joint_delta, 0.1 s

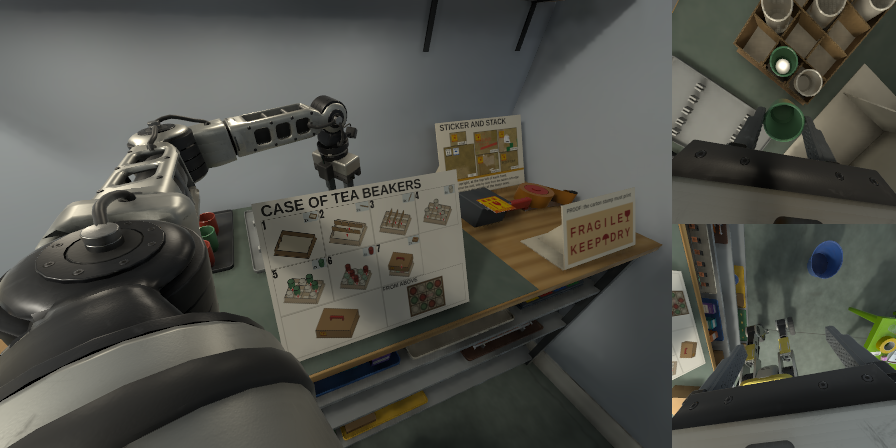R joints 139 46 -108 108 -53 98 -120, 358 -185 348, 0 0 -100, 0 -100 0, 110. L joints 82 81 -76 89 -94 84 15, 445 498 161, 20 2 -98, 13 -99 0, 51. Torso joints 392. Base. Head 52 36. Camera 94 69 479, 49 63 -59, 79 -61 0

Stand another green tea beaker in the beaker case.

R499501500500500500500500 L535399469420468504601495 B500500500
